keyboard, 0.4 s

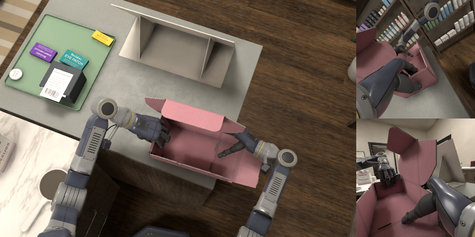R 140 1168 340, -86 51 2, -30 -53 79, 96, tips 20 -11 124, 23 101 125, 4 107 126, -13 107 122, -28 105 102. L -71 1158 331, 23 97 -6, -93 24 26, 24, tips 16 -32 126, 26 -69 129, 4 -73 126, -14 -65 124, -30 -62 110. Base. Camera 2096, 0 94 34, 100 0 0

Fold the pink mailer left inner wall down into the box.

L> f1 x16 thumb -1 5 1 index -4 16 -3 middle 0 6 -1 ring 1 5 -2 little 1 -3 1
